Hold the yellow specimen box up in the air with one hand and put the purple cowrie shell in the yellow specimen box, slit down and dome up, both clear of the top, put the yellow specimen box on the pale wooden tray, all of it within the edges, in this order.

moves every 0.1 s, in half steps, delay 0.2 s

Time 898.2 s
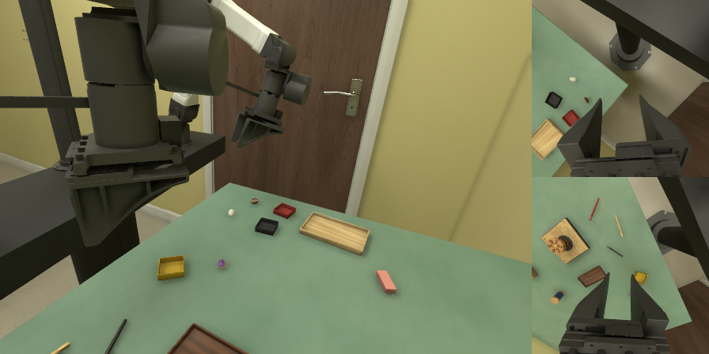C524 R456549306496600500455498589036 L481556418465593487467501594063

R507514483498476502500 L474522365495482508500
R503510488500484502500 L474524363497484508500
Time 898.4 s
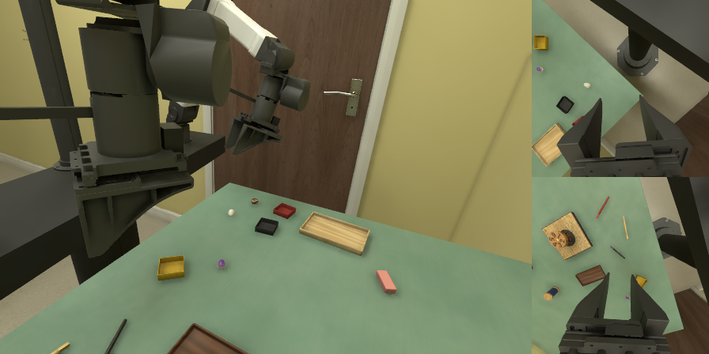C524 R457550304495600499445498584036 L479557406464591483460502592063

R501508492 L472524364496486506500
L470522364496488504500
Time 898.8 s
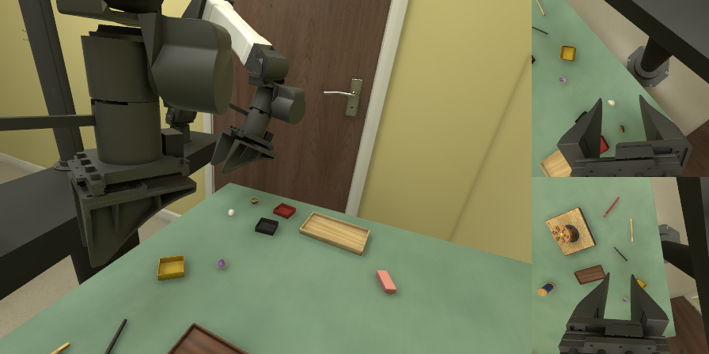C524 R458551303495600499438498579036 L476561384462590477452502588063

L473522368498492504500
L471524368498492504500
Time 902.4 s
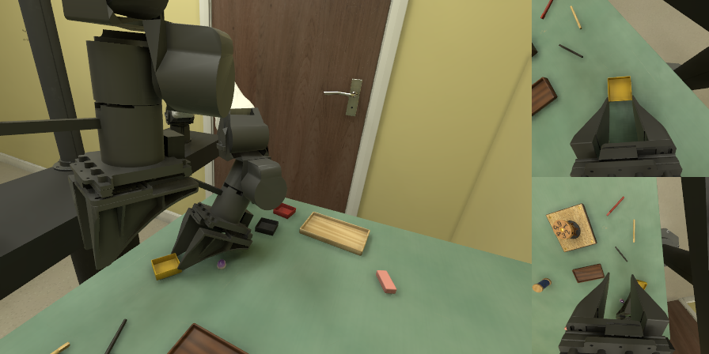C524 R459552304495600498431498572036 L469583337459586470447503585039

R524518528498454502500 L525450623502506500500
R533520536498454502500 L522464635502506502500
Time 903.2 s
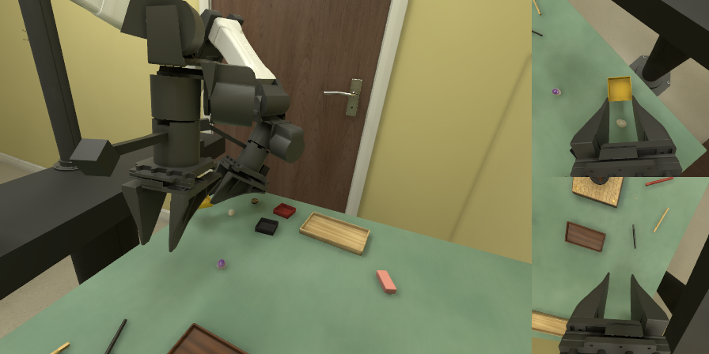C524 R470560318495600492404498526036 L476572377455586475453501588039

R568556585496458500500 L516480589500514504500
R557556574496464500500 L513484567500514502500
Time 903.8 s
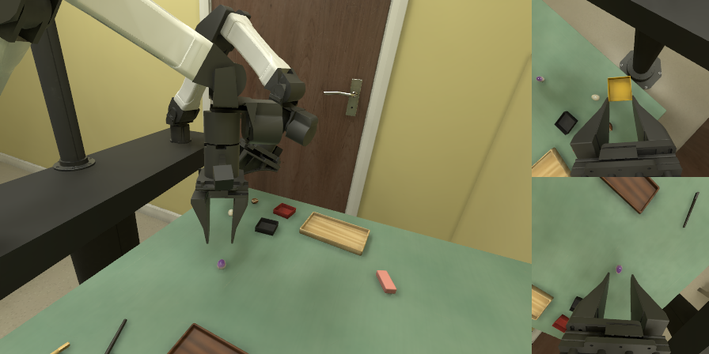C524 R484573336498599490400498494036 L480568398450585481463499593039

hold
hold
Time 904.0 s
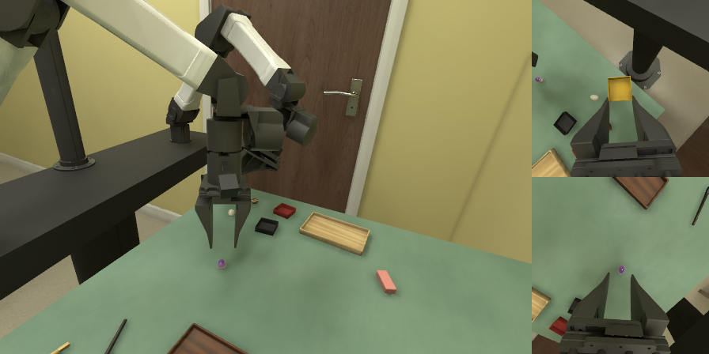C524 R485575337499599490400499494036 L480567398450584481463499593039

R496516500498496502500
R494526500
R494536498
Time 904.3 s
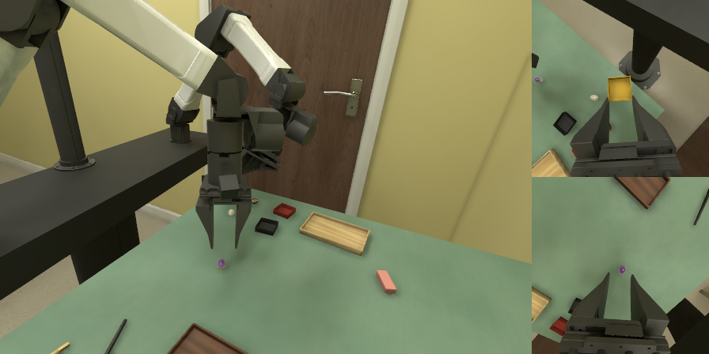C524 R485575337500599490400499494036 L480567398450584481463499593039

R494540498498498500500
R496540498
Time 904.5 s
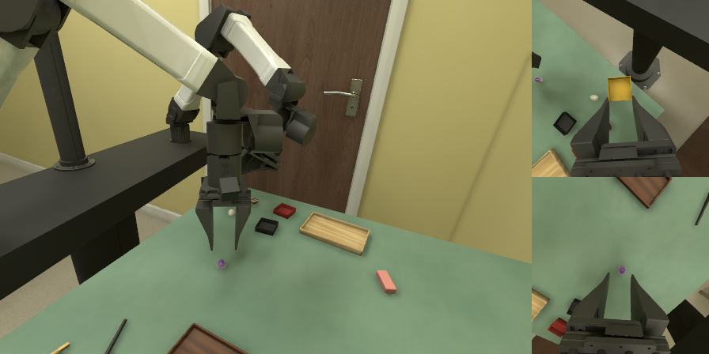C524 R485577337499599490400499493036 L480567398450584481463499593039

R494538496498498500500
R496532498
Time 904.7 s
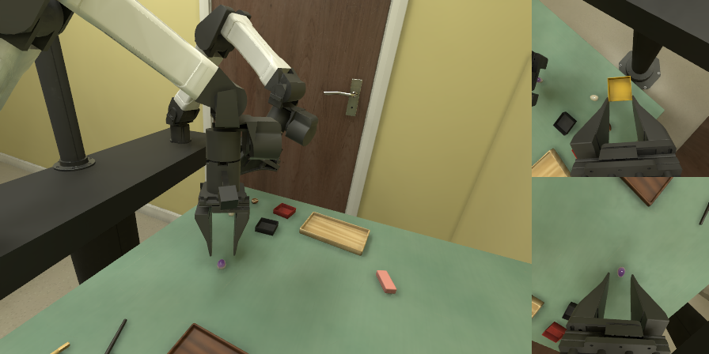C524 R485580337499599489400499492036 L480567398450584481463499593039

R498526498
hold
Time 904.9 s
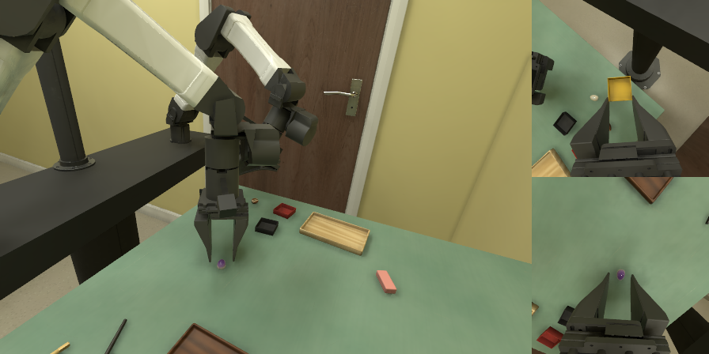C524 R484583337500599489400499492036 L480567398450584481463499593039

R498510502
hold
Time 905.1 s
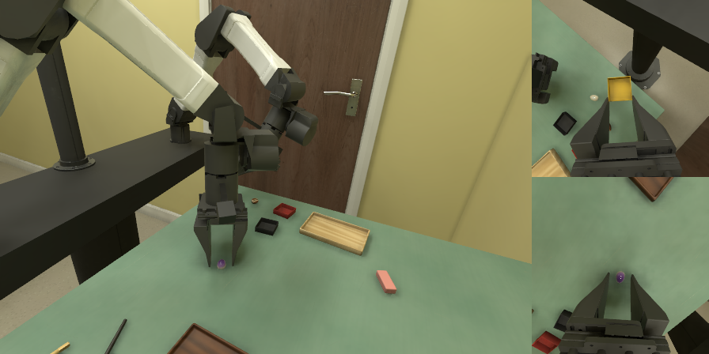C524 R484585337500599489400499492036 L480567398450584481463499593039

R496508498498498502476
hold
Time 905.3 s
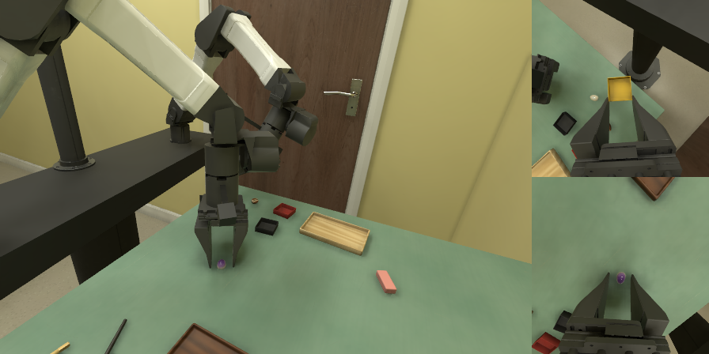C524 R485586337500599489400499492036 L480567398450584481463499593039

R500508500
hold
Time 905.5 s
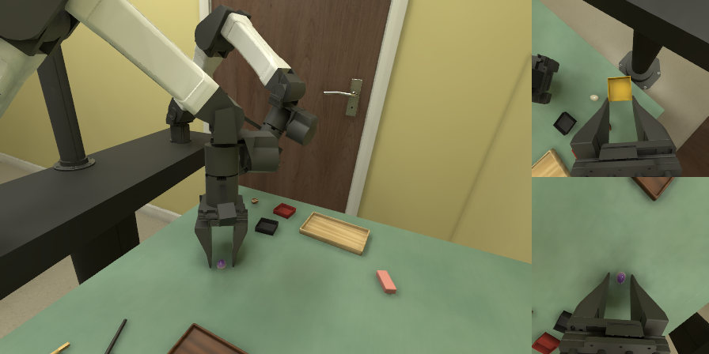C524 R484586337499599489400498492025 L480567398450584481463499593039

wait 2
R500502500
R500492500
R498476502500498500500
R498458506500498496500
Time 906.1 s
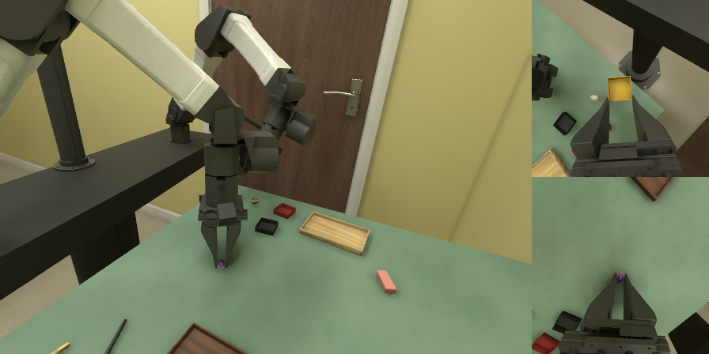C524 R484585337500599489400499492014 L480567398450584481463499593039

R492440525503494486500
R481432547506488475500
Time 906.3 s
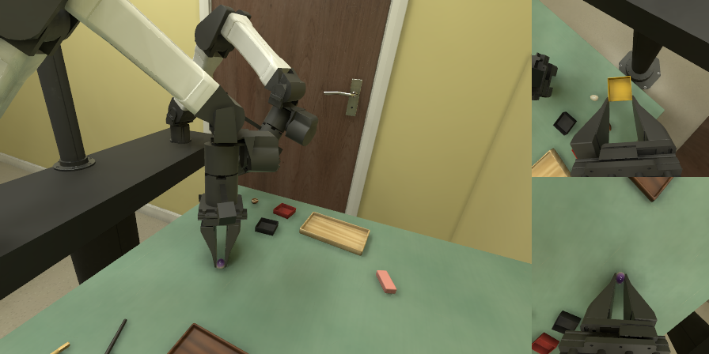C524 R484585337499599489400498492014 L480567398450584481463499593039

R461440571506486474500
R444452586506488477500
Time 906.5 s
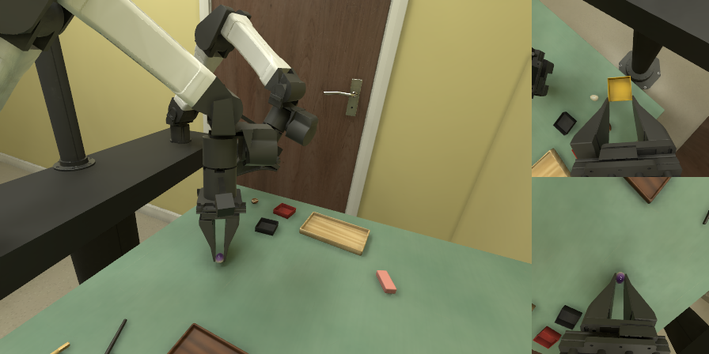C524 R483581338501599489400500491014 L480567398450584481463499593039

R437458597505490484500
R437458599505492486500 L504496498
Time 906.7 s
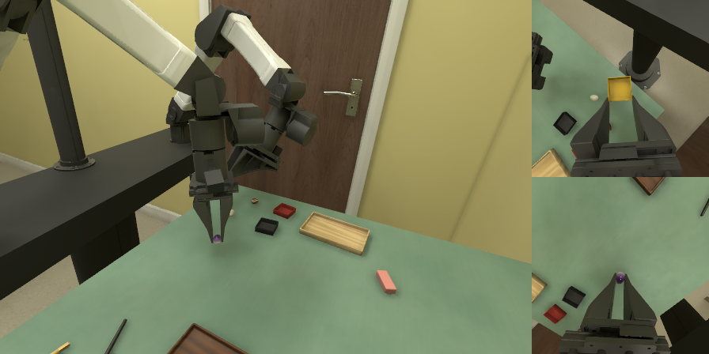C524 R481575344510599492401509486014 L480567398450584481463499593039

R439456599503494488500 L501496486500502498500
R439458599503494488500 L498494472
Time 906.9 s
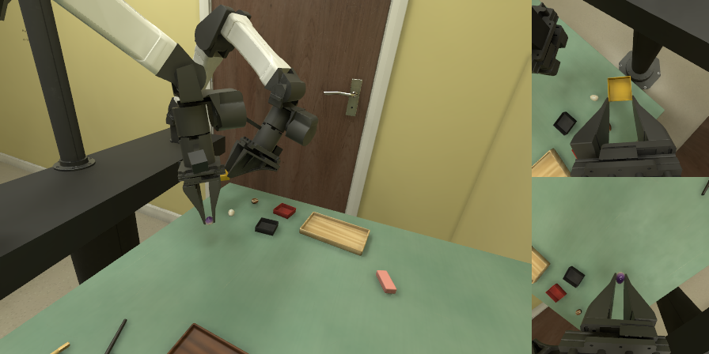C524 R476571352515599494402514483014 L480567398450584481463499593039

R444462594501494490500 L490492449502504500500
R456466585501496490500 L483492433502506502500
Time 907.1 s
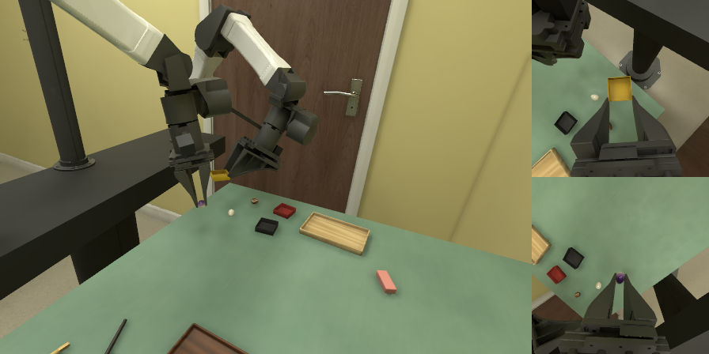C524 R471568360519598496403518482014 L480567397450584481464499593039

R486474561501498492500 L479494425502508504500
R511484535504498494500 L479496429
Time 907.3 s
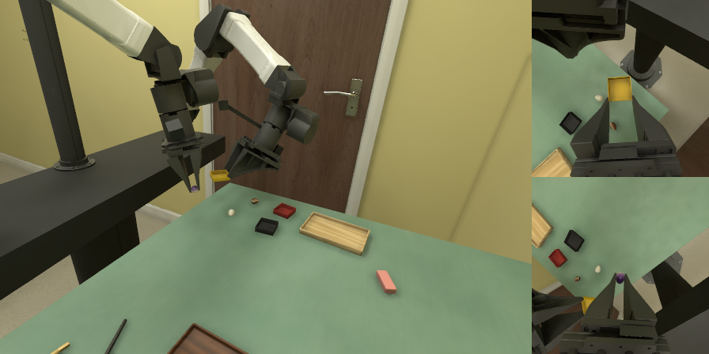C524 R465565369522598497404521480014 L480566394451585482464500593039

R517494517 L482498441502504502500
L485498455502504502500
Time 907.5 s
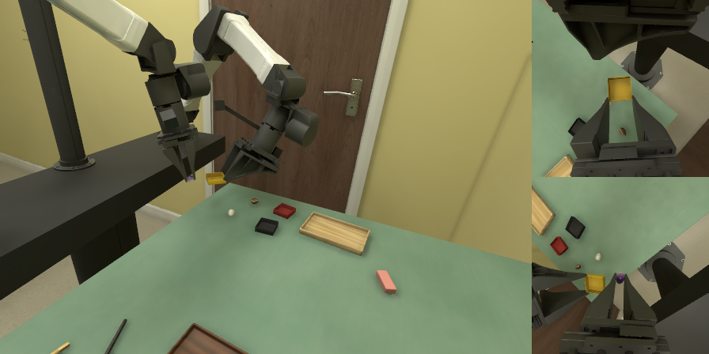C524 R463563375524597498405523479014 L478565388450585483467499594039

L490500471
hold
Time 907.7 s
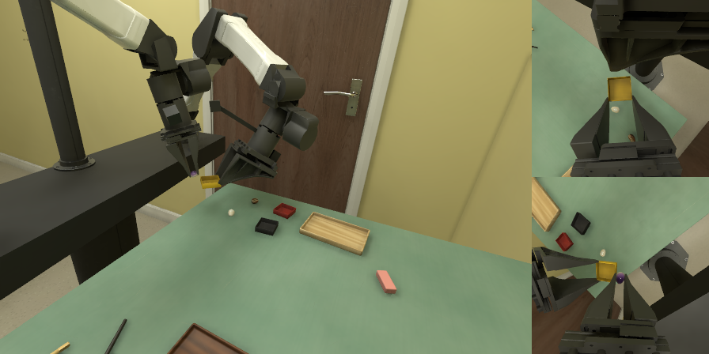C524 R465562376526597499405525479014 L477565382449585484468498595039

hold
hold
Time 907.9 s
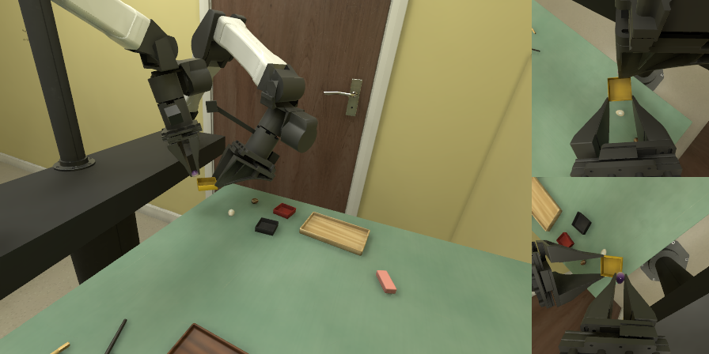C524 R465562377526597499405525479014 L476565380448584485469497595039

R510504497496500502500
R518508493494502502500
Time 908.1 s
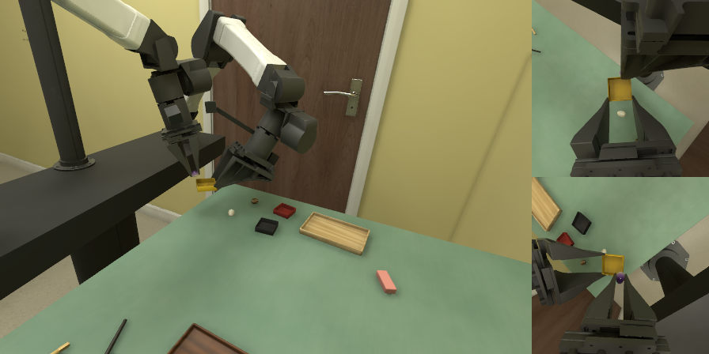C524 R465562377526597499406525479014 L476565379448584486469498595039

R527514490492502505500
R531518488492504505500
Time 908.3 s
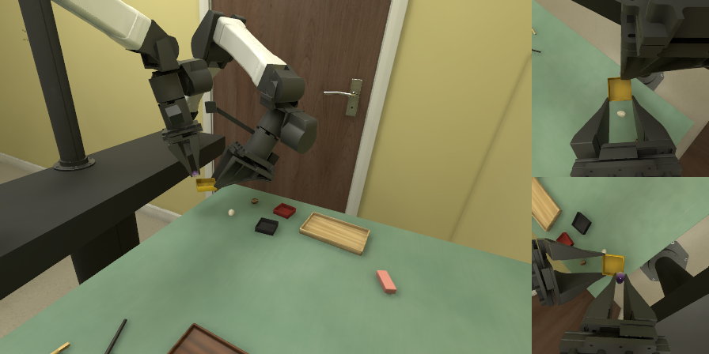C524 R465562376525597498405524479014 L476565379448584486469498595039

R529522490494502504500
R524526492496502502500
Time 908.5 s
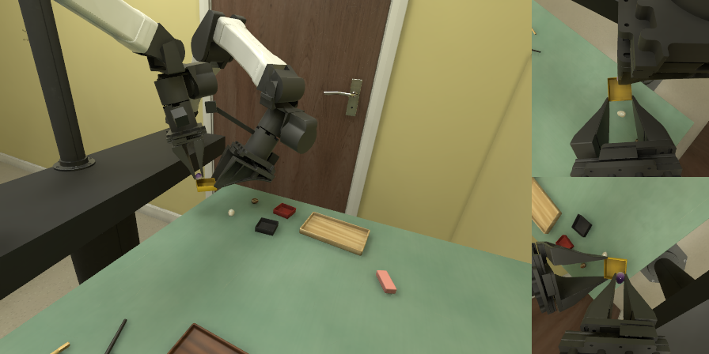C524 R468563376524597496405523479014 L476565379448584486469498595039

R514526495
R510520499
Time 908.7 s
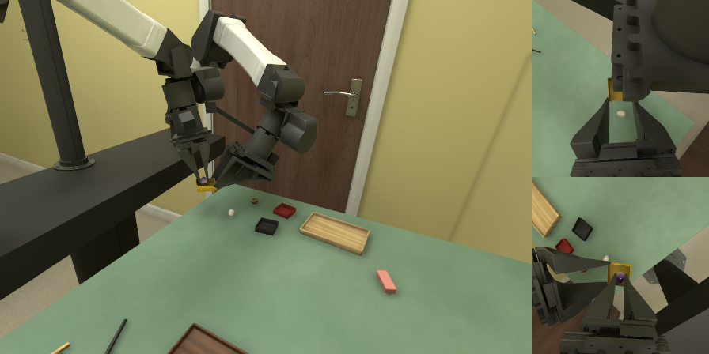C524 R470565375523597494404521479014 L476565379448584486469498595039

R508512501498500500500
hold
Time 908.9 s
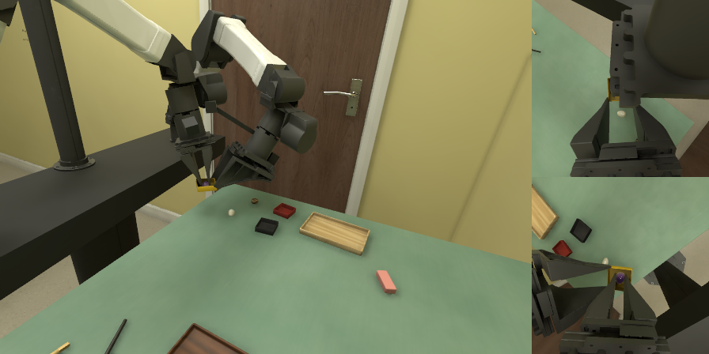C524 R471567375522597494404521480014 L476565379449585486469498595039

hold
hold
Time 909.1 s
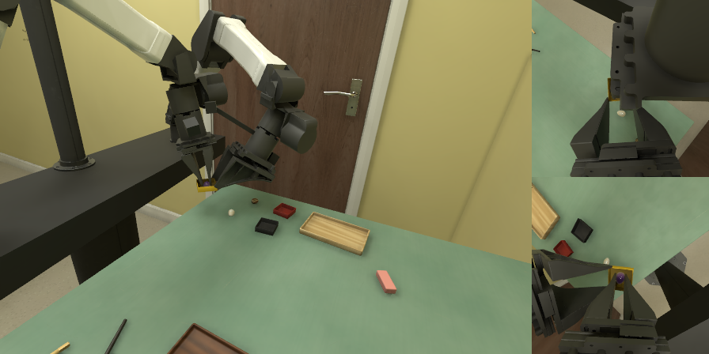C524 R471567375523597494404521480014 L476565379449585486469498595039

R502510498500500502504
hold
L496498496
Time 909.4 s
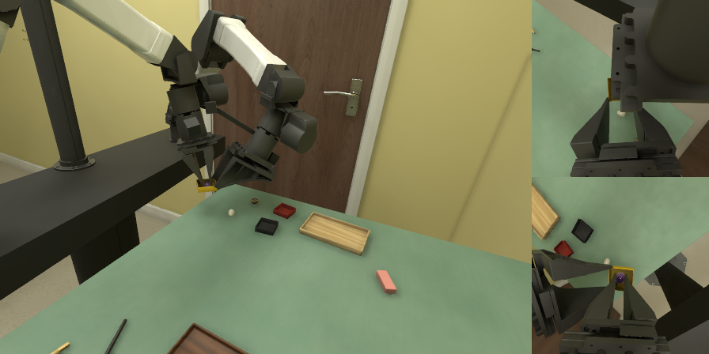C524 R472567375523597493404521480014 L476565379449585486470498595039

hold
hold
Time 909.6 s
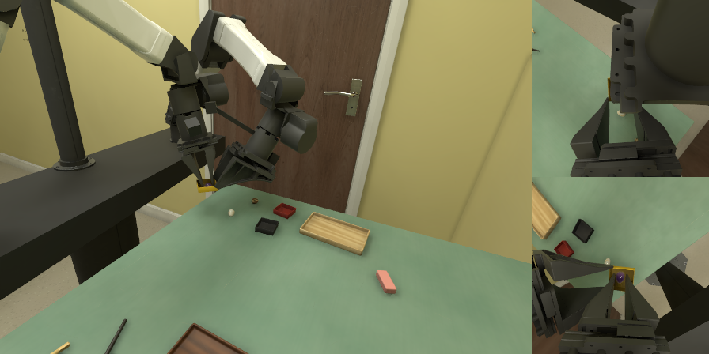C524 R472567375523597494404521480018 L476565379449585486470498595039

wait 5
R498510498 L498498496498498502500
R498504498 L512500495498492502500
R498498496 L527502490498484502500
R494486496 L553504488498472500500
R488476499500500500500 L579506488498462498500
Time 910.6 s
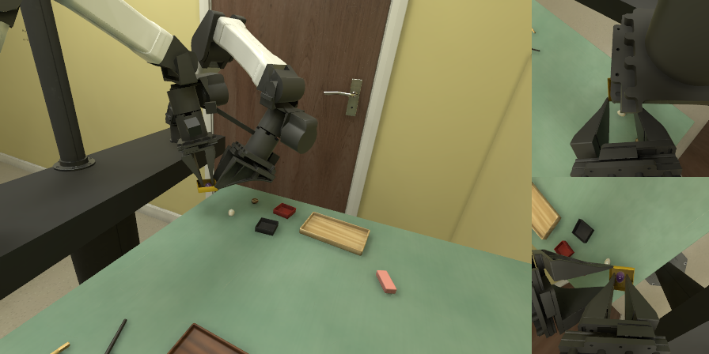C524 R472567375523597494404522480018 L477565379449585485468498595039

R468470502 L603508485498454494500
R442470504502500506528 L627512483497448488500
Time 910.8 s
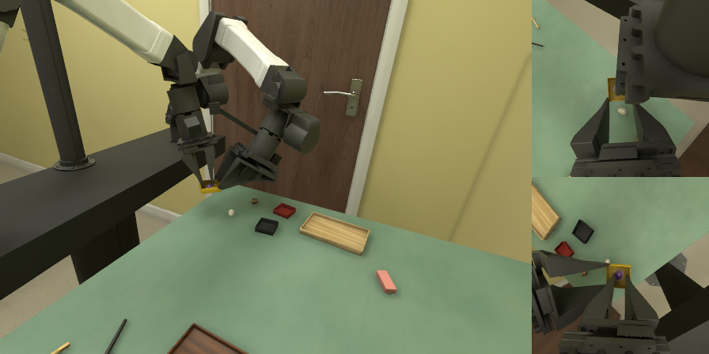C524 R472566375524597493405522479017 L479566379449584483463497593039

R417480488 L645516486497444482500
R408494470 L649516485497444480500
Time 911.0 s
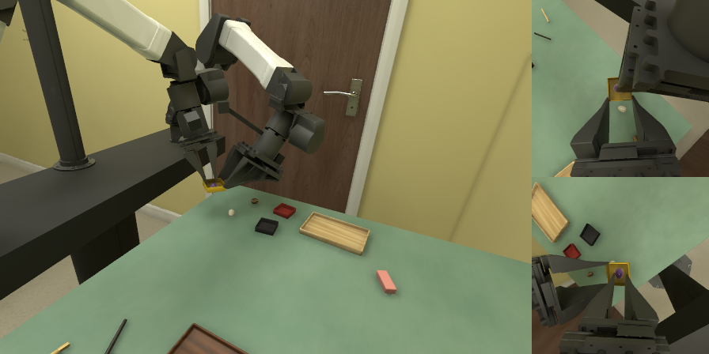C524 R473564375528596493406526480017 L482565378447582478454494589039

R433500457 L625514487499448488500
R455498457 L609518484501452492500
